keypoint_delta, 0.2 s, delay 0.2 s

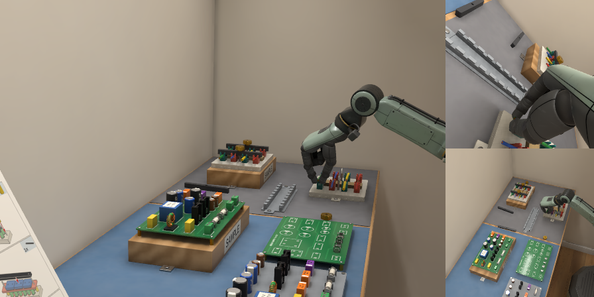R 273 415 1584, 10 97 22, -91 0 41, 0, tips 20 46 148, 23 66 151, 8 54 75, -13 52 67. Base. Camera 1320, 0 21 98, 100 -2 0

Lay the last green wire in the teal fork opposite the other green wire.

R500506496506498506497498509t503514495i502485495m500499501r500500500 B500500500
